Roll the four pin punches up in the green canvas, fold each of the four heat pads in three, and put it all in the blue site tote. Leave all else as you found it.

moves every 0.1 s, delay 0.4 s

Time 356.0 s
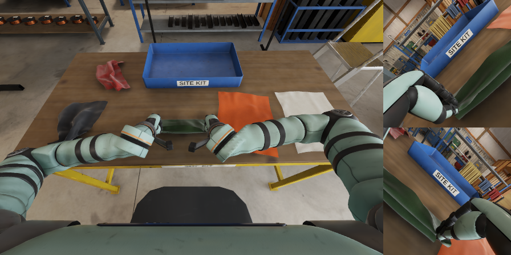C559 R514617318495598517501483598000t512535606i518540605m504542607e590578296 L469618320504598518501518402000t512469604i518460605m504460604e395591277 E500555

R501497496499500501500 L500497496
R501497496 L500497497
R501497497499500500500 L500497498
R500498498 L500498498
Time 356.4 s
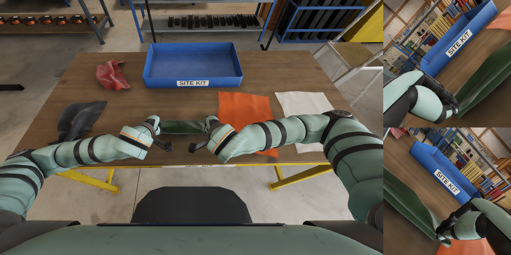C559 R514616316495599515501485599000t512535606i518540605m504542607e590578296 L469617318504598517501517401000t512469604i518460605m504460604e395592276 E500555

hold
hold
hold
R501501497500499500500 L500500497499500501500
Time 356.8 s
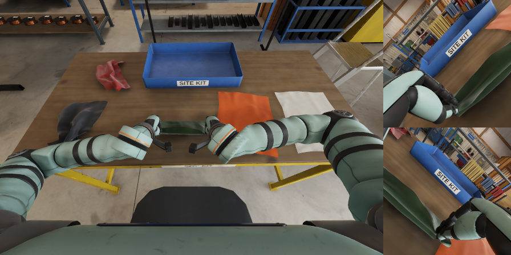C559 R514615315494599514501486599000t512535606i518540605m504542607e590578296 L469617318504599516501516401000t512469604i518460605m504460604e395592276 E500555

R501504495499499500500 L500503496
R501507494498500500500 L500506494499500500500
R501509493498500500500 L500507493498500500500
R500509493498499500500 L500508493
R500510494498499500500e500501499 L500509494498500500500
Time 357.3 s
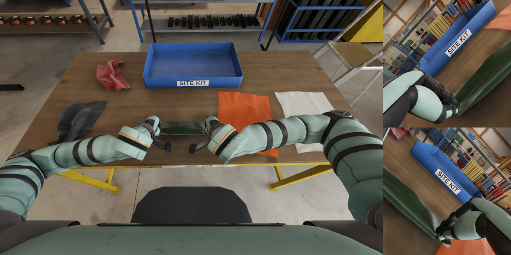C559 R514616314495599514500486599000t512535606i518540605m504542607e591579296 L469617317503599516501516401000t512469604i518460605m504460604e395592276 E500555

R501511494498500499500e500501500 L500509495498501500500
R501510495497500500500 L500509495498501500500
R501510496497500500500 L500510496
R501511496498500500500 L500510496499500500500
